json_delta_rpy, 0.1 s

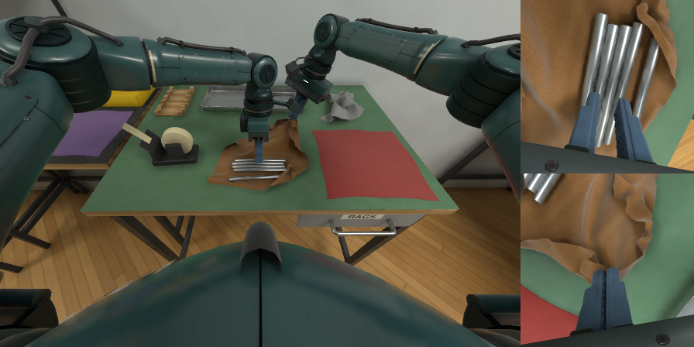R 603 -100 911, 0 27 -96, 65 73 21, 2. L 476 4 863, -20 0 -98, -98 1 20, 17. Base. Head 0 50. Camera 106 0 1226, 64 0 -77, 0 -100 0

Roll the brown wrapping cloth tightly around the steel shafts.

{"right": {"grip": 0.00}, "left": {"position": {"x": 1.5, "y": 2.8, "z": 8.2}, "rotation": {"roll": 0.0, "pitch": -1.3, "yaw": 0.0}, "grip": 0.17}}
